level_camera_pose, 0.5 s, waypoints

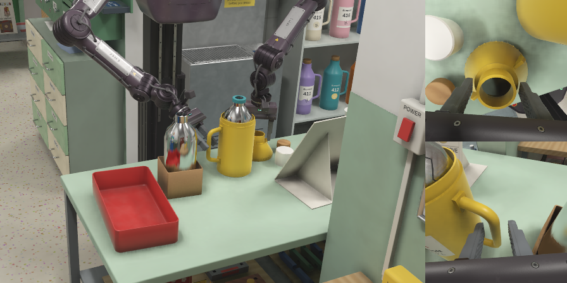R 31 812 1682, 69 54 -47, -56 0 -83, 34. L 199 856 1854, 0 100 0, -100 0 1, 68. Base. Camera 924, 2 43 90, 100 -5 0
R508703671569554453444500417034 L550714714500600500400500501068 B500500500

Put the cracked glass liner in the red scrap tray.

R495687678557573462444500417034 L549673712500600500400500501062
